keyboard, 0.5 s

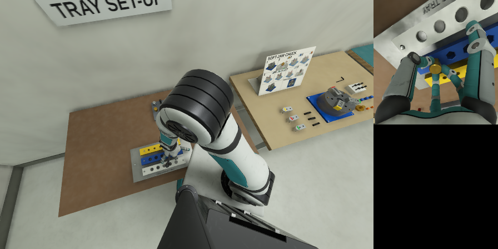R -87 823 172, 0 100 0, -45 0 89, 21, tips 0 -18 145, 89 -29 145, 11 15 145, -11 16 145, -96 -31 142. Base. Head 18 66. Camera 875, 0 91 41, 100 0 0

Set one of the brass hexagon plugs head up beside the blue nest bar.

> f4 s1 z5 thumb 0 -23 13 middle 14 20 13 ring -13 18 11
